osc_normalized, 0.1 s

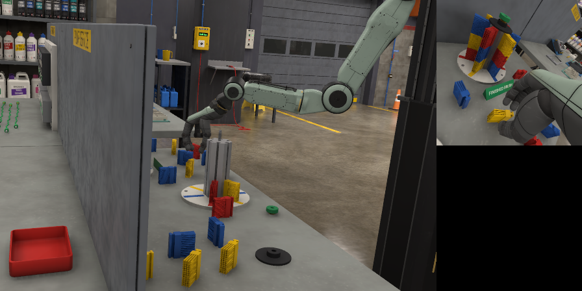R 635 -303 117, 6 4 -100, 58 -81 0, 33, tips 19 30 148, 31 82 150, 9 82 150, -14 48 80. Base. Camera 1093 1260 510, -32 -92 -23, -95 31 7

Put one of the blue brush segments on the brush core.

[-0.082, -0.125, -0.001, 0.023, -0.049, -0.052, 0.43, 0.000, 0.000, 0.000, 0.000, 0.000, 0.000, 0.000, 0.000, 0.000, 0.000, 0.000, 0.000, 0.000, 0.000, 0.000]
